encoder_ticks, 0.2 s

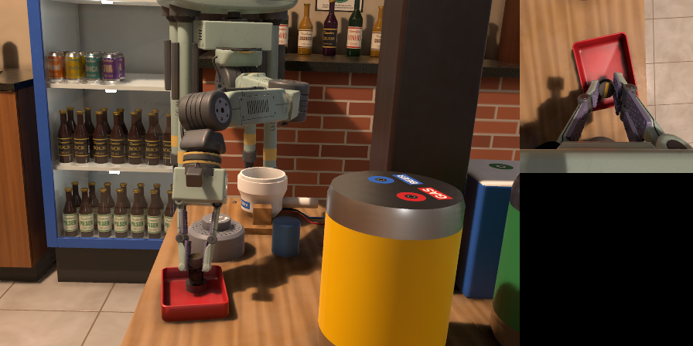R joints -10 90 86 57 -77 -73 150, 951 -236 56, 37 -12 -92, -31 -95 0, 22. Torso joints 579. Camera 1733 -359 427, -93 27 -27, 27 96 3
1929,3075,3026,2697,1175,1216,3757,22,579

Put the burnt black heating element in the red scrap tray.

1930,3070,3027,2695,1178,1219,3757,14,579
